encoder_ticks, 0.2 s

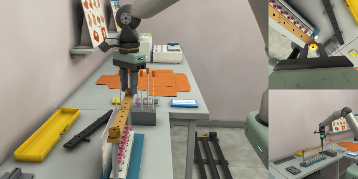R joints -25 25 -26 98 13 60 129, 549 48 178, 0 0 -100, 72 -70 0, 36. Torso joints 533. Camera 451 895 442, 9 -95 -30, -100 -9 0
1761,2336,1754,3165,2191,2725,3519,36,533

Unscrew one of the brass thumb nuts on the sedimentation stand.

1757,2335,1749,3168,2193,2721,3541,36,533
